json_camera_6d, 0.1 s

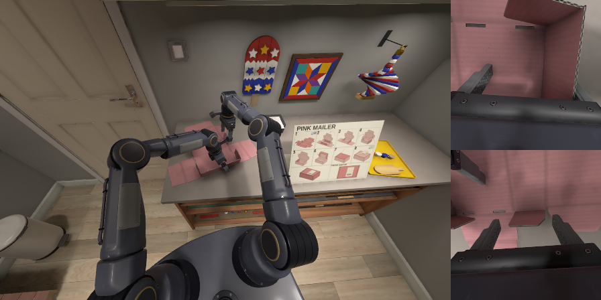R 5 -94 900, -6 73 68, -41 -64 65, 86. L -9 67 833, 30 54 79, 36 70 -62, 109. Base. Head -18 50. Camera 700, 0 -64 -77
{"right": {"position": [0.005, -0.094, 0.900], "rotation": [-0.909, 0.241, -0.340, -0.413, -0.636, 0.652], "gripper": 0.086}, "left": {"position": [-0.009, 0.067, 0.833], "rotation": [0.884, -0.467, -0.019, 0.357, 0.701, -0.618], "gripper": 0.109}, "base": [0.000, 0.000, 0.000], "head": [-0.315, 0.872]}

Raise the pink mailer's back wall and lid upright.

{"right": {"position": [0.007, -0.079, 0.915], "rotation": [-0.909, 0.241, -0.339, -0.412, -0.637, 0.651], "gripper": 0.086}, "left": {"position": [-0.010, 0.075, 0.842], "rotation": [0.881, -0.473, -0.008, 0.357, 0.676, -0.645], "gripper": 0.103}, "base": [0.000, 0.000, 0.000], "head": [-0.314, 0.872]}
